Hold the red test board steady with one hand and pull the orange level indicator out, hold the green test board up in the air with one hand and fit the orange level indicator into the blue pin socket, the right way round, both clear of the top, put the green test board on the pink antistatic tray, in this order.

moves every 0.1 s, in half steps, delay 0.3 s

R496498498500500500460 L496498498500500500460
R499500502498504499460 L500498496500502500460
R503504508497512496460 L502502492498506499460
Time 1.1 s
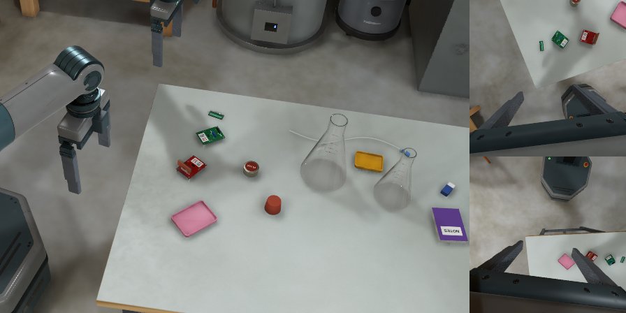C549 R449764471500600500530500595128e385708415 L480787599500600500470500405128e426730665

R508512517496524494460 L505506485498514499475
R510516525495534491460 L508510477498520499500
R512520530495540491466 L511510472496522498500
R514520531494544489500 L512512470496524498500
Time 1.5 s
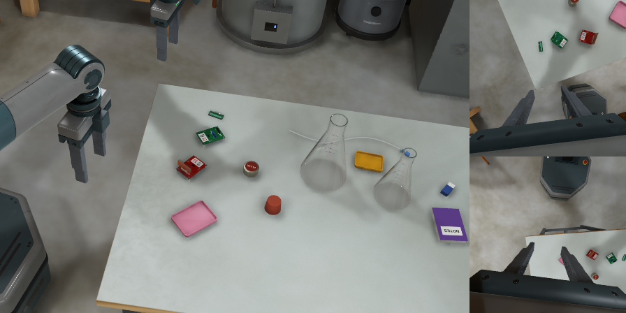C549 R450764472501600499534501594055e386708416 L481787599500600499468499405063e427730664

R514522531494544489500 L512512470496524498500
R514522531495544487500 L512512470496524498500
R514522531497544488500 L512512470496524498500
R515522529498544486500 L512512470496524498500
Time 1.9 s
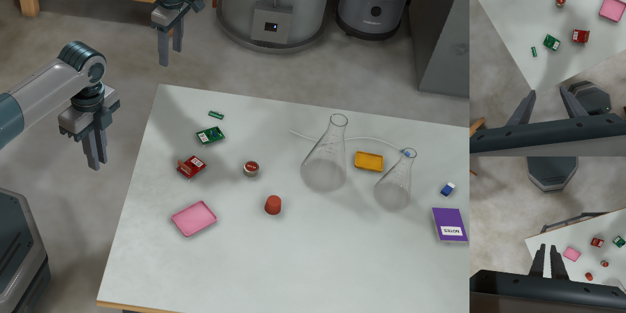C549 R453769478506600494559501581014e390707421 L483790594500600497453498412063e429731661

R514522531498544486500 L512512470496524498500
R514522531498542486500 L512512470496524498500
R514520531501542485500e521498534 L511512472496524498500
R514522531501542485500 L511512472495526497500
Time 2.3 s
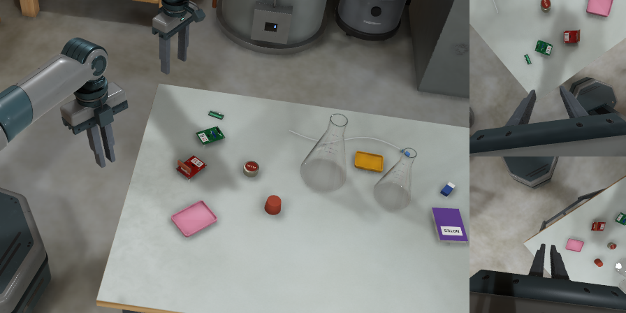C549 R455772483511599490577498564014e392707424 L486793589500600495442496419063e431732658

R515520529501544483500 L512512470495526497500
R515522529501542483500 L512512470496524498500
R515522529501542483500 L512514470496524498500
R515522529501542483500 L509514471496524498500
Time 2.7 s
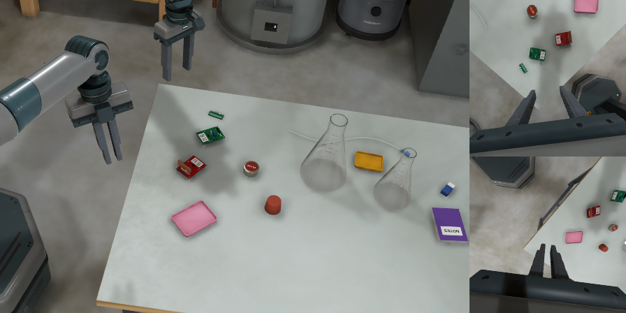C549 R459777490517597485592490538014e396707432 L489796583500600492428494430063e434735654

R517522530502542481500 L509514471496524498500e514504476
R516522532502542481500 L509512471496524498500
R514522531503542479500 L511512472496524498500
R515522529505542480500 L512512470496524498500
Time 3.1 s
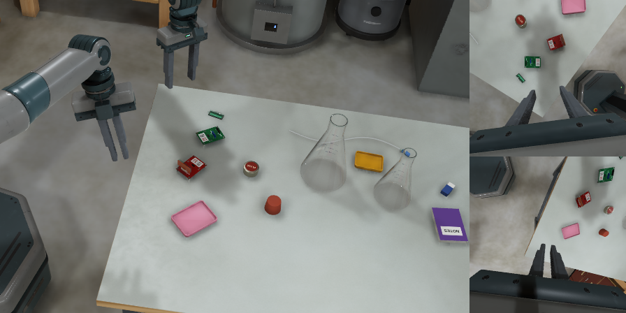C549 R462781495522596480597481516014e399708436 L491798579499600490420493441063e436736651

R515522529505540480500 L512514470496524498500
R518522528505540480500 L512514470496524498500
R517522530506540478500 L510514469495524497500
R517522530507540477500 L511514472495524497500
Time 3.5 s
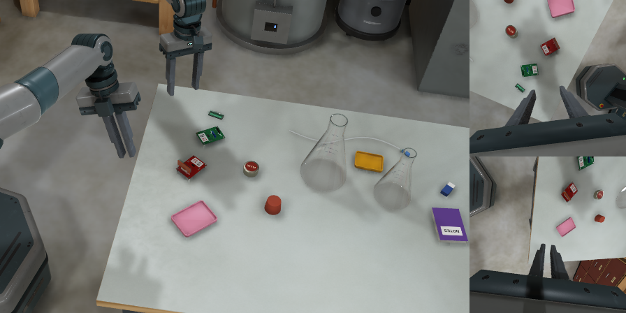C549 R465786501528593475594468487014e404710445 L494801573498599488411493455063e439737646

R515522529507540477500 L509514471496524498500
R515522529507538477500 L509514471497524496500
R516522527508538477500 L509514471497524496500
R516522527509538476500 L511514472496524498500
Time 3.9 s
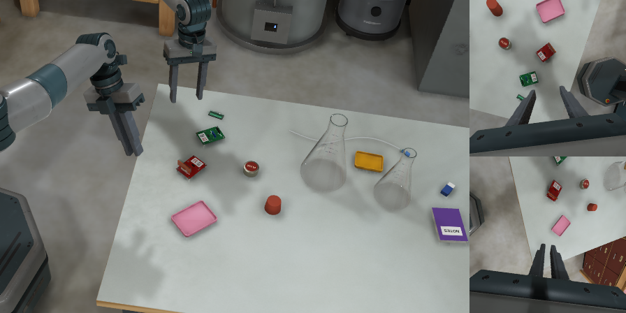C549 R469790507534589471582457463014e407713452 L496804568497599485405492470063e441739641

R518524528509538476500 L509514471496524498500
R518524528509538476500 L509516471496524498500
R518522528510536474500 L509516471496524498500
R516522527510536474500 L509516471496524498500
